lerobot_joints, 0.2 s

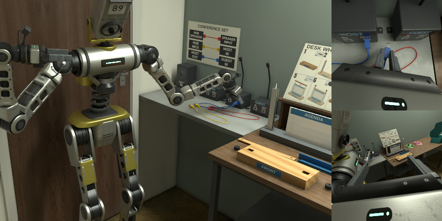R joints 20 48 49 124 -45 91 -15, 265 -276 454, 30 95 -7, 95 -30 4, 110. L joints 2 33 64 86 1 -81 17, 208 761 70, 9 60 -80, 99 -16 -1, 14. Torso joints 462. Base. Camera 1496 -778 737, -74 58 -35, 61 80 3
{"right_j1.pos": 20.0, "right_j2.pos": 47.5, "right_j3.pos": 48.7, "right_j4.pos": 123.7, "right_j5.pos": -44.6, "right_j6.pos": 90.6, "right_j7.pos": -15.3, "right_grip.pos": 100, "left_j1.pos": 2.2, "left_j2.pos": 33.0, "left_j3.pos": 63.9, "left_j4.pos": 86.0, "left_j5.pos": 1.1, "left_j6.pos": -81.1, "left_j7.pos": 16.9, "left_grip.pos": 13, "t1.pos": 461.6, "forward.pos": 0.0, "left.pos": 0.0, "turn_left.pos": 0.0}

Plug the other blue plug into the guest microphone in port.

{"right_j1.pos": 20.0, "right_j2.pos": 47.5, "right_j3.pos": 48.7, "right_j4.pos": 123.7, "right_j5.pos": -44.6, "right_j6.pos": 90.6, "right_j7.pos": -15.3, "right_grip.pos": 100, "left_j1.pos": 11.5, "left_j2.pos": 34.8, "left_j3.pos": 54.2, "left_j4.pos": 77.9, "left_j5.pos": -9.3, "left_j6.pos": -79.9, "left_j7.pos": 29.1, "left_grip.pos": 7, "t1.pos": 461.6, "forward.pos": 0.0, "left.pos": 0.1, "turn_left.pos": 0.0}
